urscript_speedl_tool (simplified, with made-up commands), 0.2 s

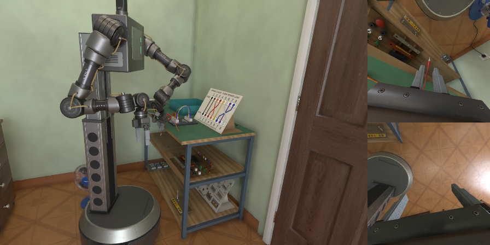R -189 406 1002, 10 98 -20, 52 -22 -82, 110. L -144 480 1468, 6 91 41, -85 -17 49, 21. Base. Camera 1265, 1 28 96, 100 -5 0

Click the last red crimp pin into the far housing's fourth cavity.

right: speedl(in_tool([0.000, 0.000, 0.000, 0.00, 0.00, 0.00]), a=5)
right: rq_move(0)
left: speedl(in_tool([0.000, 0.000, 0.000, 0.00, 0.00, 0.00]), a=5)
left: rq_move(206)
set_base([0.000, 0.000, 0.00])
